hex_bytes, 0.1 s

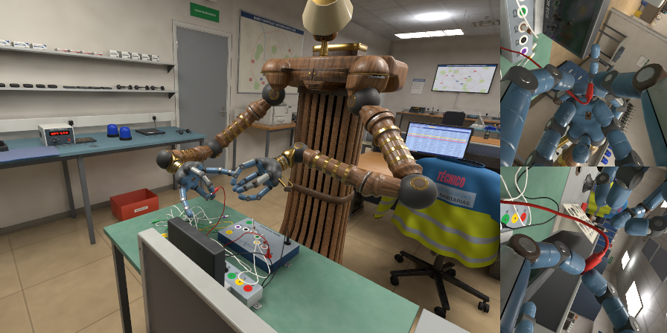R -113 386 870, 78 25 -58, -8 -88 -48, 4, tips 0 -12 163, 115 0 177, -1 12 163, -116 0 177. L -23 372 886, -81 43 -39, 29 -28 -92, 38, tips 0 29 179, 29 0 179, 0 -28 179, -29 0 179. Base. Camera 661, 2 30 95, 100 -5 0

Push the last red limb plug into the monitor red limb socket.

800800800800800800FFF8008008008008008008008008008008008007C77D38167F675E83BCE1800800800800800800800800800800800800800800800
